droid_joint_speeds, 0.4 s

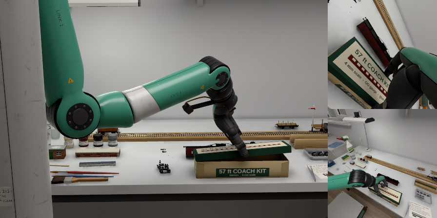R joints 62 4 101 17 -69 -74, 377 -478 79, -12 -48 -87, 99 -1 -13, 51, tips 21 9 153, 21 106 155, 9 56 79. Camera -833 -239 480, 97 -2 -23, -2 -100 -1

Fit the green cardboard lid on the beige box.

[0.16, -0.08, -0.06, 0.39, 0.19, -0.23, 0.70, 0.000, 0.000, 0.000, 0.000, 0.000, 0.000, 0.000, 0.000, 0.000]
